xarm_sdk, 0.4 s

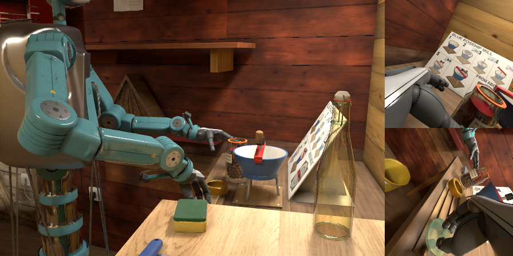R 426 -343 38, 28 -13 -95, 56 82 5, 20, tips 15 29 124, 21 63 126, 4 64 125. L 607 16 109, 27 -90 -36, -96 -28 0, 96, tips 15 12 123, 21 -106 124, 4 -106 125. Base. Camera 219 -1248 462, 20 96 -21, 98 -20 -1
right.set_servo_cartesian([426.5, -343.2, 38.2, 176.8, 17.5, 144.7])
right.set_gripper_position(174)
right.move_thumb(15.4, 29.3, 124.4)
right.move_index(21.0, 63.5, 125.5)
right.move_middle(4.2, 64.4, 125.3)
left.set_servo_cartesian([606.7, 16.2, 109.4, -179.4, -69.2, -74.1])
left.set_gripper_position(850)
left.move_thumb(15.1, 12.0, 123.1)
left.move_index(21.2, -105.7, 124.2)
left.move_middle(4.1, -106.2, 125.3)
base.move(0.0, 0.0, 0.0)

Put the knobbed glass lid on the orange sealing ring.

right.set_servo_cartesian([426.3, -343.4, 55.1, 176.9, 17.5, 144.7])
right.set_gripper_position(15)
right.move_thumb(16.4, 41.5, 120.5)
right.move_index(21.1, 55.8, 122.6)
right.move_middle(4.2, 61.8, 123.4)
left.set_servo_cartesian([606.9, 16.4, 109.2, -179.4, -69.2, -74.2])
left.move_thumb(15.1, 11.9, 123.1)
left.move_middle(4.1, -106.1, 125.3)
base.move(0.0, -0.1, 0.0)
